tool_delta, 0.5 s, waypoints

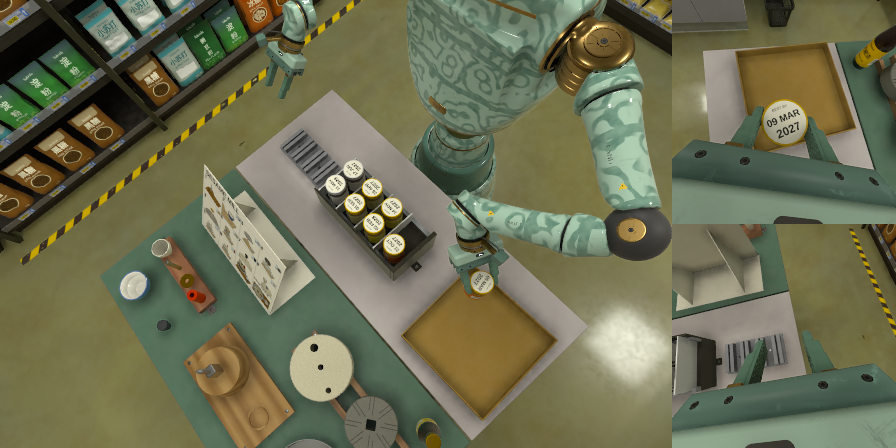R -302 957 741, -49 77 -42, -65 0 76, 50. L 209 1008 181, 20 78 -59, -95 0 -32, 55. Base. Camera 1173, -13 94 32, 99 13 0

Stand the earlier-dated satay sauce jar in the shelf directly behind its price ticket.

R500501500 L486525435459500551492 B500500500
